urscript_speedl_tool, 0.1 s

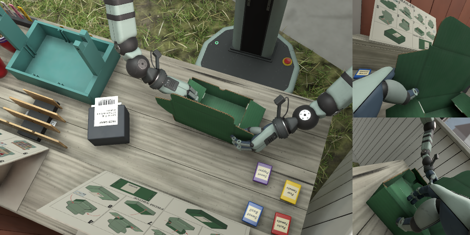R -74 1052 479, 24 97 -10, 89 -26 -38, 41, tips 13 12 105, 19 66 105, 5 67 104, -8 33 55. L 71 1016 337, -85 41 35, 40 4 92, 0, tips 13 -39 102, 20 -50 104, 5 -49 104, -8 -37 47. Base. Camera 1111, -10 93 36, 99 10 0

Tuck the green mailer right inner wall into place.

speedl(in_tool([0.000, 0.000, 0.000, 0.04, -0.02, -0.03]), a=5) # right
rq_move(102) # right
set_thumb([0.000, 0.000, 0.000]) # right
set_index([0.000, 0.000, 0.000]) # right
set_middle([0.000, 0.000, 0.000]) # right
set_ring([0.000, 0.000, 0.000]) # right
speedl(in_tool([0.000, 0.000, 0.000, 0.00, 0.00, 0.00]), a=5) # left
rq_move(255) # left
set_thumb([0.000, 0.000, 0.000]) # left
set_index([0.000, 0.000, 0.000]) # left
set_middle([0.000, 0.000, 0.000]) # left
set_ring([0.000, 0.000, 0.000]) # left
set_base([0.000, 0.000, 0.00])
